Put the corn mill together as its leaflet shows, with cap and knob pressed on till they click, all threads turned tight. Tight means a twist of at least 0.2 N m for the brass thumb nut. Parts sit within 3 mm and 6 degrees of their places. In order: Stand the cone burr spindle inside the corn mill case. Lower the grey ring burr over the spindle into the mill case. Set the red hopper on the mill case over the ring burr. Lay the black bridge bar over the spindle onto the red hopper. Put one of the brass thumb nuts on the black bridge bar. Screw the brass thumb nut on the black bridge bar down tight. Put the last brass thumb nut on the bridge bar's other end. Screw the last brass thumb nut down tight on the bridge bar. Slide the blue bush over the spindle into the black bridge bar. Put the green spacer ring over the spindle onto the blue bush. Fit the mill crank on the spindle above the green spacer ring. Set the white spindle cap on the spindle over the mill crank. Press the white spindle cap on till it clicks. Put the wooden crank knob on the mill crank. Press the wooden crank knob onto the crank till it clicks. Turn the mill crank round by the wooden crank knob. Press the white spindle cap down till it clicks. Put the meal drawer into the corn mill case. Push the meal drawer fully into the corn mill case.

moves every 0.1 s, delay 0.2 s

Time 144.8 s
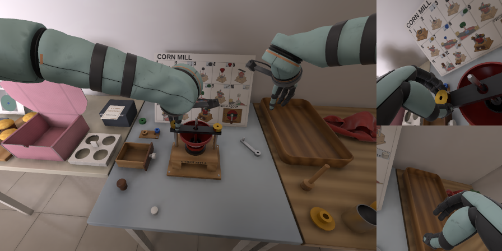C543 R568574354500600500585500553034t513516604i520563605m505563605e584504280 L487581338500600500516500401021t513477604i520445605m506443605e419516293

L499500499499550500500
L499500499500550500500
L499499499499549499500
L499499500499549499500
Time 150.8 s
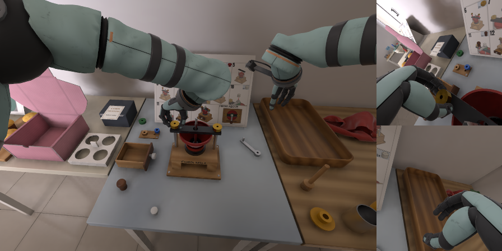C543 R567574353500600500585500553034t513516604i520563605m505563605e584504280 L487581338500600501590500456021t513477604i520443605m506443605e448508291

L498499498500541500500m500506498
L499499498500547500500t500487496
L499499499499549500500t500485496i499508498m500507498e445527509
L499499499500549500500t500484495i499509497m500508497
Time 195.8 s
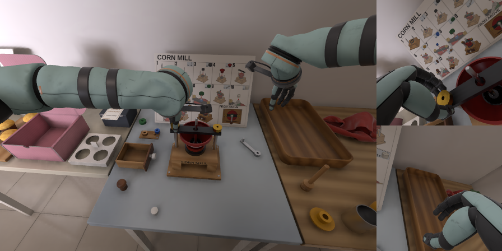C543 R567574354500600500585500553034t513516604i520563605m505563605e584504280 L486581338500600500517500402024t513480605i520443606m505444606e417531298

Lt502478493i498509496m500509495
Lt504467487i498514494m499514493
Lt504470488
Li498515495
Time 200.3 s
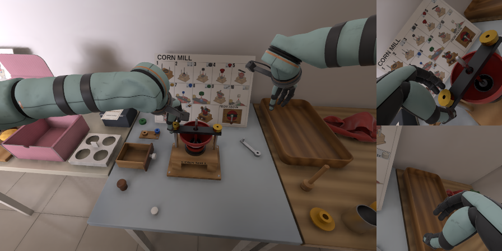C543 R568574354500600500585500553034t513516604i520563605m505563605e585504280 L486580338500600501473501404037t513485605i520436606m505435605e407538295

L493475507
L488488516
L482507525
L479523530
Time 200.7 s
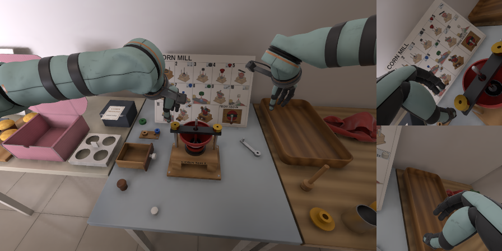C543 R567574354500600500585500553034t513516604i520563605m505563605e584504280 L483571343500600501473501404037t513485605i520436606m505435605e406534295

L478532531
L478537530500501500500
L479539528
L481540526
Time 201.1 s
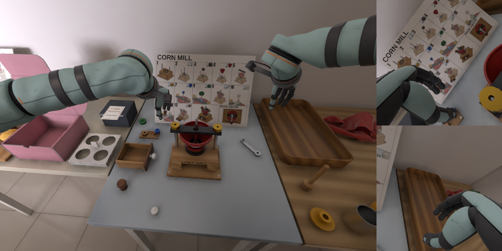C543 R568574354500600500585500553034t513516604i520563605m505563605e585504280 L474584356500600500473500404037t513485605i520436606m505435605e404544294

L482541526
L484539522
L488534516
L493522509
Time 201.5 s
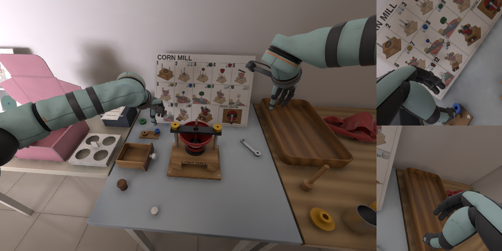C543 R568574354500600500585500553034t513516604i520563605m505563605e585504280 L466603368500600499472499404037t513485605i520436606m505435605e405556295

L498508503
L500500499
hold
hold
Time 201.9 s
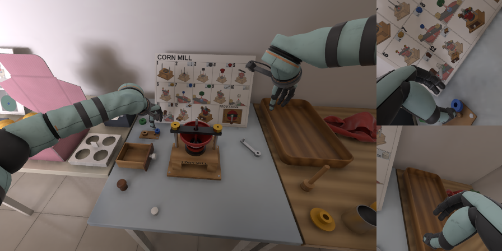C543 R568574354500600500585500553034t513516604i520563605m505563605e585504280 L464609371500600500472500404037t513485605i520436606m505435605e406559295

hold
hold
L501499500
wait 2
L500499498
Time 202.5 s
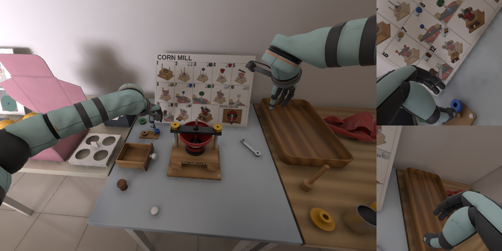C543 R568574354500600500585500553034t513516604i520563605m505563605e585504280 L464609371500600500472500404037t513485605i520436606m505435605e406560295

L499505498
L498513499
L498517499
L498517498
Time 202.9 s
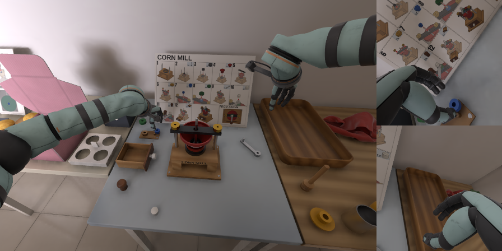C543 R568574354500600500585500553034t513516604i520563605m505563605e585504280 L464612371500600500472500404037t513485605i520436606m505435605e406561295

L498513498
L499506499500500500500
L500501499
hold
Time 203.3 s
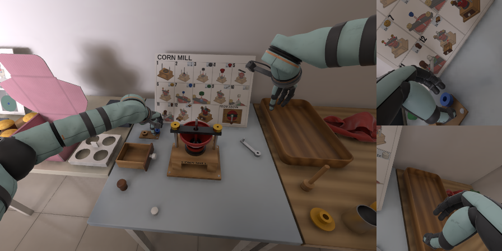C543 R568574354500600500585500553034t513516604i520563605m505563605e585504280 L463618371500600500472500404037t513485605i520436606m505435605e406565294

hold
Lt499495500i500506500m501504501
hold
Lt500495500i500507500m500505500
Lt500495500i500507500m500506500
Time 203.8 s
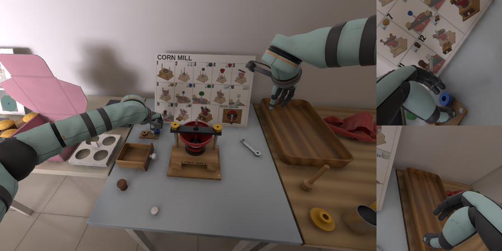C543 R568574354500600500585500553034t513516604i520563605m505563605e585504280 L463619371500600500472500404031t513482605i520440606m505438606e407565294

Lt500496500i500507500m500506500
Lt500496500i500507500m500505500
Lt500495500i500507500m500506500
Lt500500499i500504500m500506500
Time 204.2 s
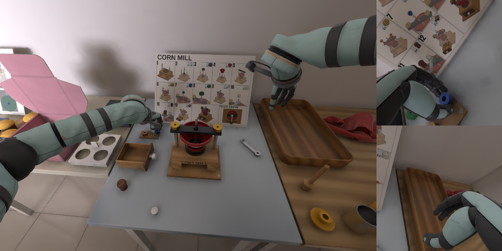C543 R568574354500600500585500553034t513516604i520563605m505563605e585504280 L463619371500600500472500404020t513478605i521447606m505444606e407565294

Lt500501500i499502499m500506500
hold
L500499498t500493499i499506498m500501499
Lt501488497i499508498m500502498
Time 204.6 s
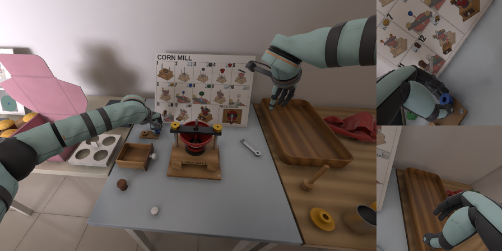C543 R568574354500600500585500553034t513516604i520563605m505563605e585504280 L463619371500600500472500404018t513479605i520449606m505449606e407565294

Lt501487497i499508498
Lt501490498
L500492499
L500481499
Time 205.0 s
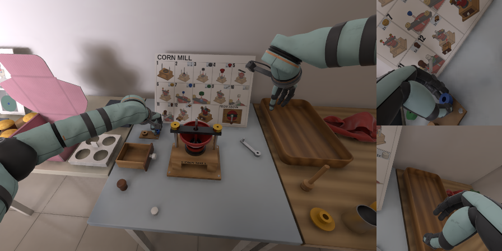C543 R568574354500600500585500553034t513516604i520563605m505563605e585504280 L464619371500600500472500404015t512477604i521450606m506449605e406565294

L503468496500499500500
L509459491500497500500
L515455486500497500500e502475504
L519456482500497500500e504474504
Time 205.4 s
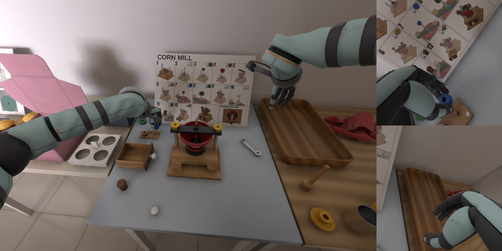C543 R568574354500600500585500553034t513516604i520563605m505563605e585504280 L465607369500600500474500403015t512477605i521450606m506449605e406559295

L523458480500497500500t502489497m500504498e508476505
L524460478500497500500t502488497i498508498
L525462477499497500500t502487496
L527464476499496500500
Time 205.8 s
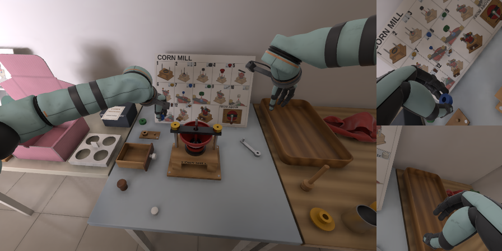C543 R568574354500600500585500553034t513516604i520563605m505563605e585504280 L475589361500600501479501402015t512477605i521450606m506449605e407547296

L528465475500496500500t502488497
L528466475500497500500t502489497
L529468474500497500500t502491498i498508497m499504499
L531470472500497500500i498507497m499503499
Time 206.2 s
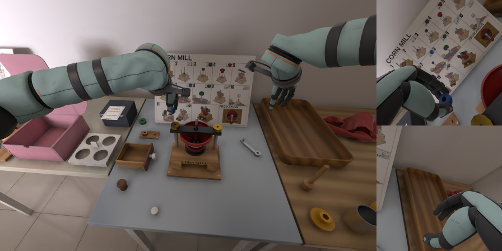C543 R568574354500600500585500553034t513516604i520563605m505563605e585504280 L487574351500600500484500401015t512476604i521450607m506449605e414536298

L530476473500497500500
L528485475500498500500
L521496481500498500500t502490498
L510507490t502489497i499508498
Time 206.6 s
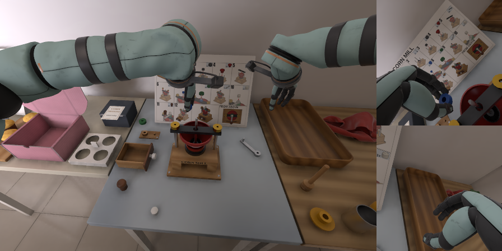C543 R567574354500600500585500553034t513516604i520563605m505563605e584504280 L500564339500600501489501401015t512477605i520450606m505449605e424526298

L502510496499500499500m500503499
hold
L499500499t501489497
hold
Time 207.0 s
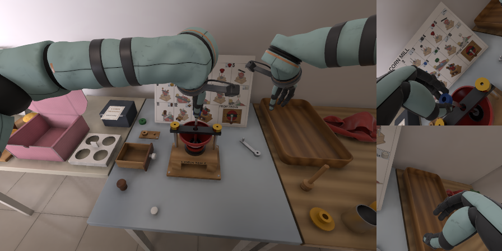C543 R567574354500600500585500553034t513516604i520563605m505563605e584504280 L503567337500600500490500401015t513476604i521450606m505449605e427527299

hold
L500499499
L499500500t502491498i498507498m500503499
L499503500
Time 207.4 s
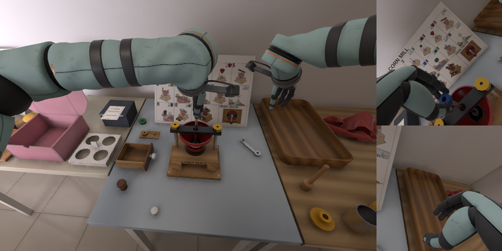C543 R567574354500600500585500553034t513516604i520563605m505563605e584504280 L503567337500600500490500401015t512476604i521450606m505449605e427527299

L499507499
L499511498
L499514499
L499518499
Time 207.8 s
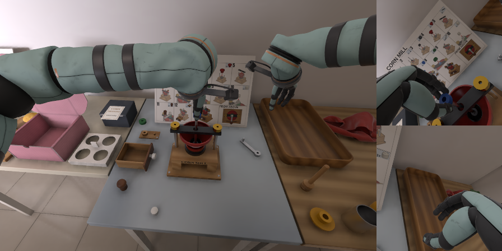C543 R567574354500600500585500553034t513516604i520563605m505563605e584504280 L503571337500600500490500401015t512477604i521450607m505449605e426529299

L500519499
L500518499
L499514498
L499508498
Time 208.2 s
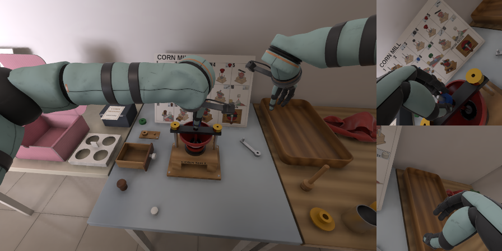C543 R567574354500600500585500553034t513516604i520563605m505563605e584504280 L503579337500600500490500401015t512477605i521450607m505449605e426534300

hold
Lt502489497i498508497
Lt502488497m500504499
Lt502485496i498510497m500505498
L499501498t503479493i497513495m500509496
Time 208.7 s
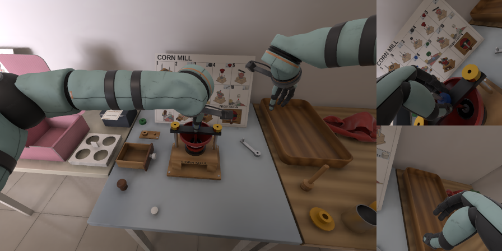C543 R568574354500600500585500553034t513516604i520563605m505563605e584504280 L503581337500600500490500401014t512476604i521451606m505449605e426535301

L498500499t503478492
hold
L499500500t504478492
L500500500
L501500500
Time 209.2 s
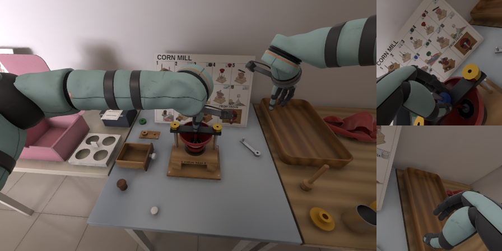C543 R567574354500600500585500553034t513516604i520563605m505563605e584504280 L503581338500600500490500401013t512476604i522451606m505449605e426535301

L501500499
L502500498
L502500497
L500500497
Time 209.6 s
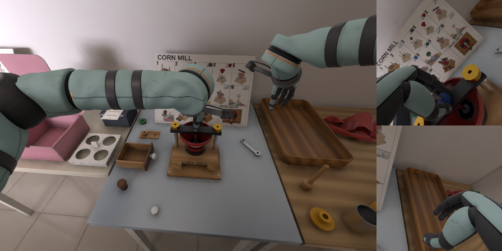C543 R568574354500600500585500553034t513516604i520563605m505563605e585504280 L503581338500600500490500401013t512476604i521451606m505449605e427535301

L499500497
L498500496
L497500497i496514494
L497500498
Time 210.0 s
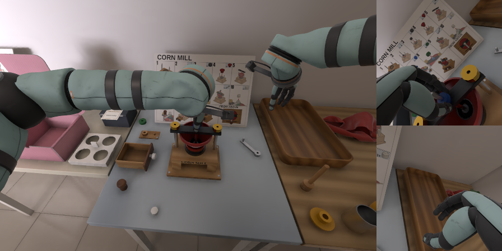C543 R567574354500600500585500553034t513516604i520563605m505563605e584504280 L503581337500600500490500401013t512475604i522450606m505448605e426535301

L497500499
L497500500
L498500501
L499500502
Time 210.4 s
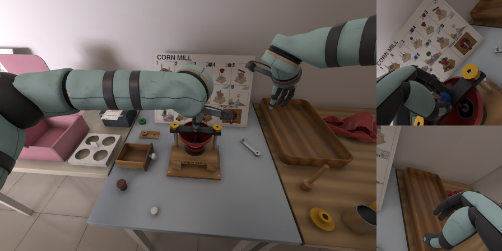C543 R567574354500600500585500553034t513516604i520563605m505563605e584504280 L502581337500600500490500401013t513475604i522450606m505448605e425535301

L501499501t503482494i496513495m499508497
L503498499t503485496i497512496m500506498
L503498499t503482494m500507497
L502498498t503484495i497511496m500506498
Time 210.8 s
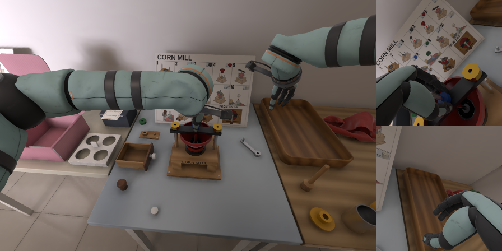C543 R568574354500600500585500553034t513516604i520563605m505563605e585504280 L503581338500600500490500401014t513476604i521450606m505449605e427535301

L502499496t503481494i497511496
L502499495t504479493i496512495m500508497
L500498497t504477492i497514494m500509496
L499499498t505478492
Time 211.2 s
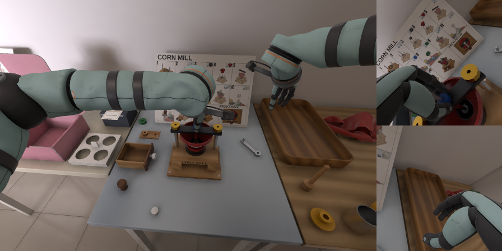C543 R568574354500600500585500553034t513516604i520563605m505563605e585504280 L504582337500600500490500401014t512476604i520451606m505449605e427535301

L499499498
hold
hold
Lt502489497i498507498m500505498
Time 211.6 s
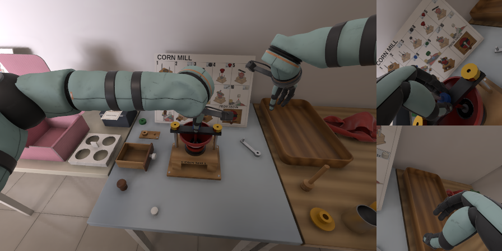C543 R568574354500600500585500553034t513516604i520563605m505563605e585504280 L503582337500600500490500401013t513476604i521451606m505449605e426535301

Lt499500500i499500500m500501500
L500498499t500501500i500499500m500499500
Lt500502500i500499500m500498500
Lt501502500i500498500m500498500
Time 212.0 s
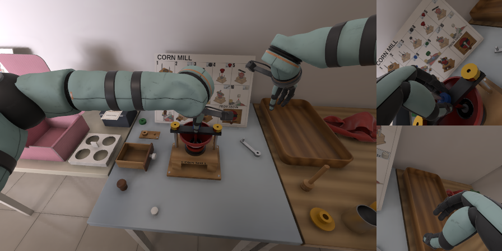C543 R568574354500600500585500553034t513516604i520563605m505563605e585504280 L503581337500600500490500401016t512477605i521449606m505448605e426535301

Lt501502500i500497500m500497500
Lt500507500i499488499m500491500
Lt500512500i499485499m500487500
Lt500513500i499484499m500486500
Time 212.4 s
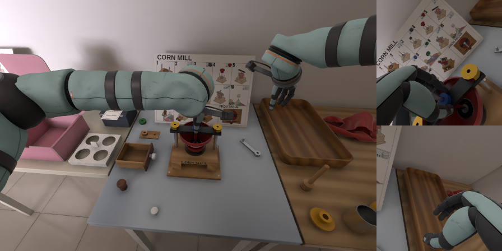C543 R567574354500600500585500553034t513516604i520563605m505563605e584504280 L503581337500600500490500401023t513480605i521445606m505444605e426535301

Lt500508500
hold
hold
hold
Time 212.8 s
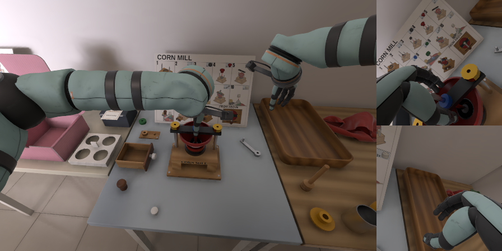C543 R567574354500600500585500553034t513516604i520563605m505563605e584504280 L503581337500600500490500401049t512492605i520430605m505430605e426535301

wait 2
L499498498
L499491498
L500481499
L498473500
L494469503
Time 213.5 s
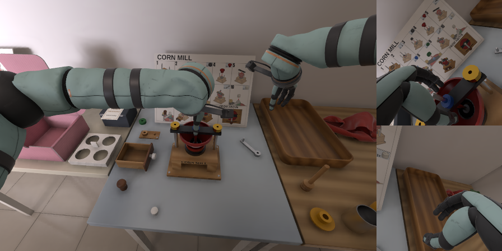C543 R567574354500600500585500553034t513516604i520563605m505563605e585504280 L503578337500600500490500401050t512492605i520430605m505430605e426533300

L486475510
L476490519
L467504527
L462513531
